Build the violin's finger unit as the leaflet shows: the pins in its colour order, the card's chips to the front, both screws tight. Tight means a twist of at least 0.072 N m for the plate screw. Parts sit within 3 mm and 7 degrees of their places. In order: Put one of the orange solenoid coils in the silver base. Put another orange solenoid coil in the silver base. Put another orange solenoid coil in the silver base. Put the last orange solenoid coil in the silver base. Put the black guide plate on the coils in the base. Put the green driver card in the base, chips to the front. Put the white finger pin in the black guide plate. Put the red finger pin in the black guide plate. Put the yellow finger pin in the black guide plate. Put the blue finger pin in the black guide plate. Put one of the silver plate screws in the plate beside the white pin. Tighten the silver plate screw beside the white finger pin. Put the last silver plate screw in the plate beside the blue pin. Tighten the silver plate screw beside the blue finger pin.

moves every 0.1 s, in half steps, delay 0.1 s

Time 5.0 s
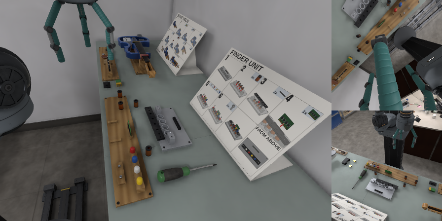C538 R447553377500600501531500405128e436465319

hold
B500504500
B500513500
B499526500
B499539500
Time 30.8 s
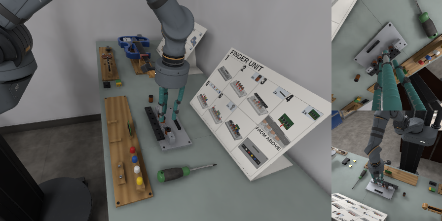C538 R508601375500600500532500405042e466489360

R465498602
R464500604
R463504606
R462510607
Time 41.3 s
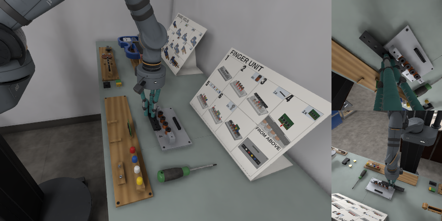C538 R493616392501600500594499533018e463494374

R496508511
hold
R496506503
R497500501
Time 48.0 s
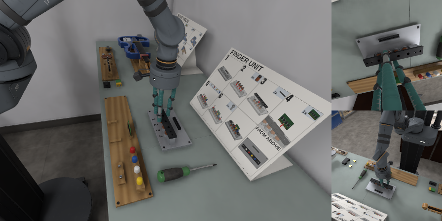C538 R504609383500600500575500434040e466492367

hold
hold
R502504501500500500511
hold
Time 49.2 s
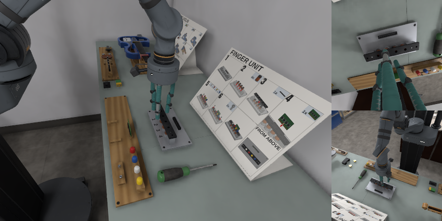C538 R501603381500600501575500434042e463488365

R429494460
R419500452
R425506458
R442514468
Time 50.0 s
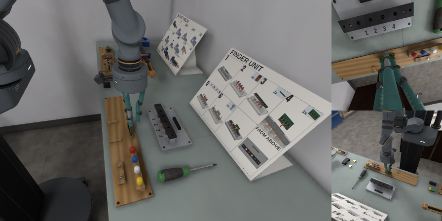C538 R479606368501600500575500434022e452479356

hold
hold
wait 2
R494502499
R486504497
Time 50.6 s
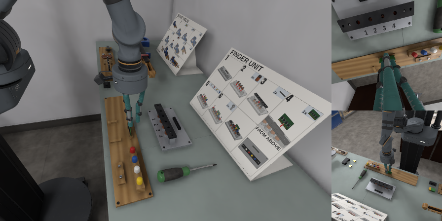C538 R479606368500600500575500434022e452480356

R484504496
R485508494
R490516497
R497522498
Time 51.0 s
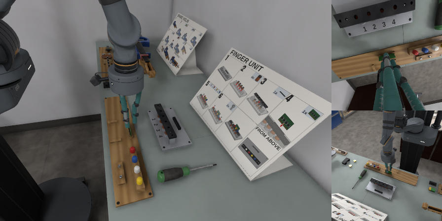C538 R476607367500600500575500434022e452480356

R500518500
R502512501
hold
R500502500500500500478
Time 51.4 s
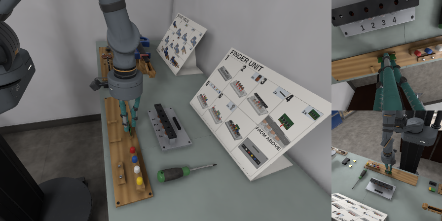C538 R475611367500600500575500434022e454482357

hold
hold
hold
hold
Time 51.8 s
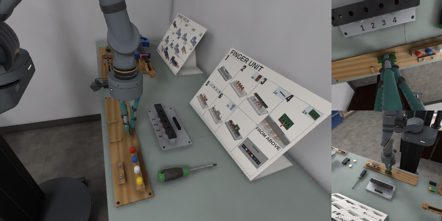C538 R475611367500600500575500434009e455482357

hold
hold
hold
R500498500
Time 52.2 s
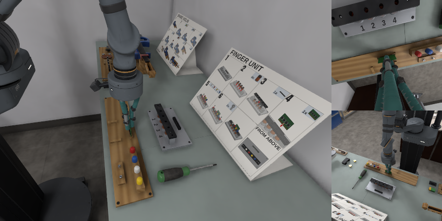C538 R476611367500600500575500434006e455482357

R500488500
R500478500
R505460503
R517444507
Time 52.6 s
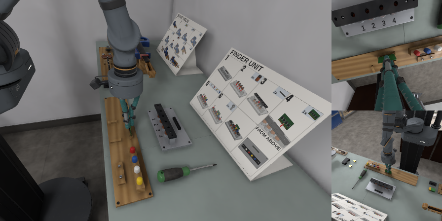C538 R476609367500600500575500434005e453481357

R537440512
R558444519
R581460527
R596480533
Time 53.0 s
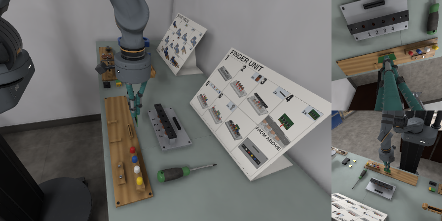C538 R483596370500600501575500434005e448476355

R606502537
R608520536
R600534534
R587544528
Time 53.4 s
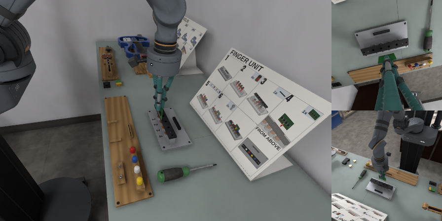C538 R505595377499600500575501434005e461485361

R564544520
R543536513
R521526507
R508516502
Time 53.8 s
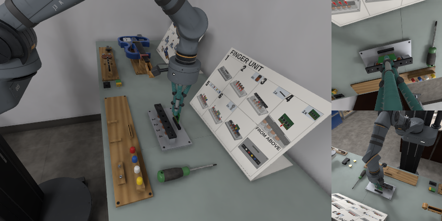C538 R519604382499600500575501434005e472497367

hold
hold
R500500500
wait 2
R500504500
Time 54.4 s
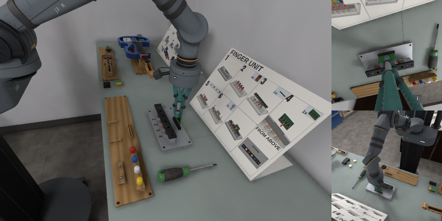C538 R520606382500600500575500434005e473499367

R498508499
R498510499
R498512499
R501514498
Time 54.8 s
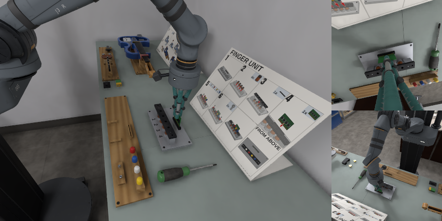C538 R520608382500600500575500434005e473499367

R500512500499500502500
R500508500
R500506500
hold
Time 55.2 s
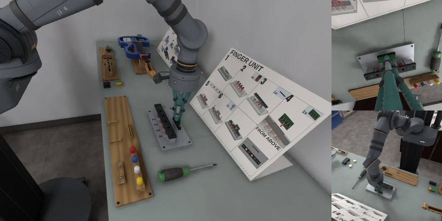C538 R520610382499600500575500434005e474501367

hold
R500500500500500500514
hold
hold
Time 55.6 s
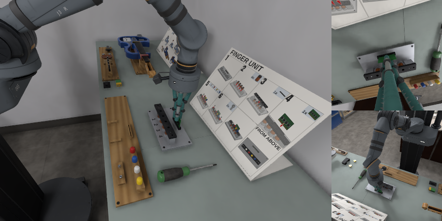C538 R520610382500600500575500434009e474501367

hold
hold
hold
R500494500
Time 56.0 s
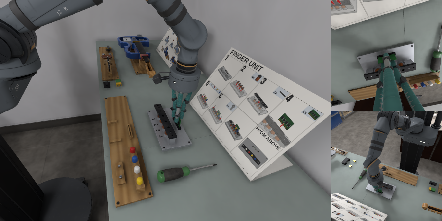C538 R520610382500600500575500434020e474501367

R500484500
R497470496
R492456489
R484456471500500500512
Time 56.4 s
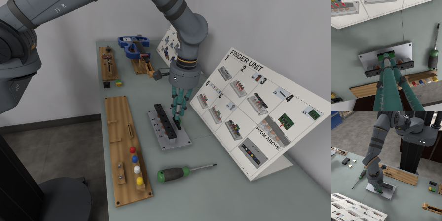C538 R519605381500600500575500434020e473499367

R473468450
R461484427
R452494411e468468434
R446500401
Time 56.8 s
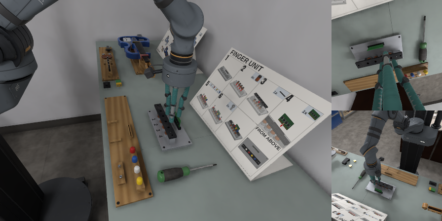C538 R513600369500600500575500434032e467491359

R443500394
R443500394
R443500397
R446504401
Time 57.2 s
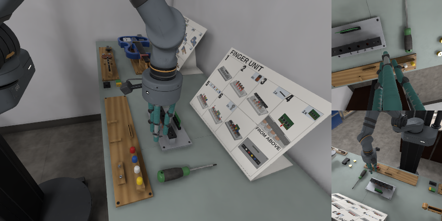C538 R501600346501600500575500434032e459484343

R449510407
R456518423
R468528443
R482528467
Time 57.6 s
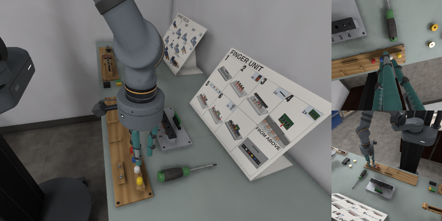C538 R490602327500600500575500434032e453481330

R493520484
R497512496
hold
R500500500
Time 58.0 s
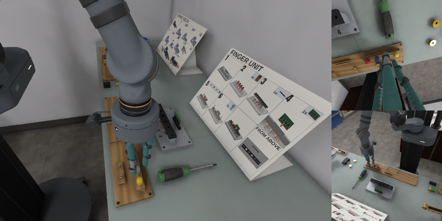C538 R489607324500600500575500434032e455484327

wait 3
R502504501500500500497
R502510501
R502520501
R500526500
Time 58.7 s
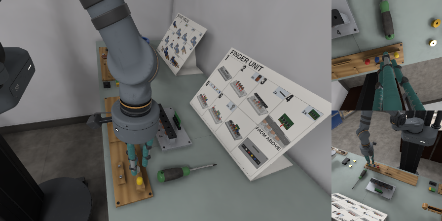C538 R489607324500600500575500434029e456484327

R500524500
R500516500501500498480
R500508500
hold
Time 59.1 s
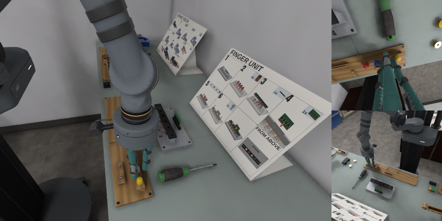C538 R489612324500600500575500434026e458487326

hold
hold
hold
R500498500
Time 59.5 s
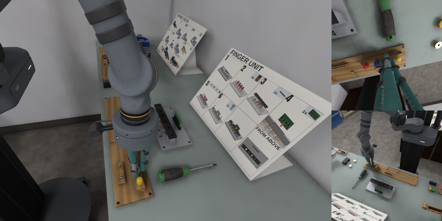C538 R489613324500600500575500434016e458487326

R500488500
R500474500
R502454505
R503438515
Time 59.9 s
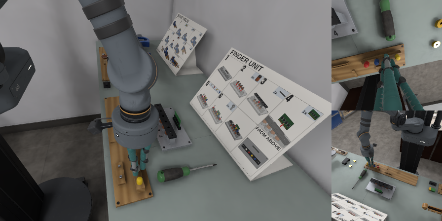C538 R489610324501600500575500434016e457485326

R508436539
R515446563499500502500
R522466588
R527486607
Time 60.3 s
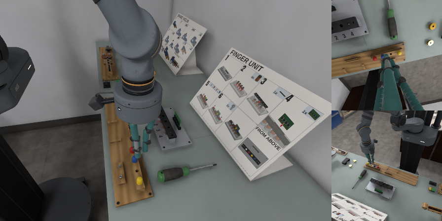C538 R491597332501600500575499434016e450479332

R528496617
R526500620
R526500620
R528500617
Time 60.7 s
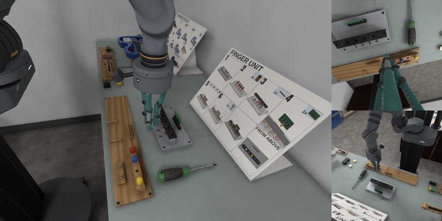C538 R496595357500600499575500434016e455479348

R528504614
R526510604
R519518580
R513526553
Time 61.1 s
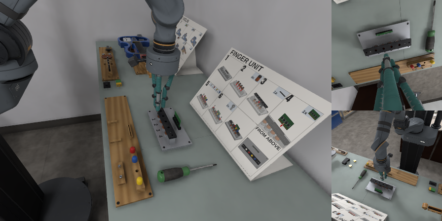C538 R502596382499600499575500434016e460484365

R508522527
R502514508
R499506502
hold
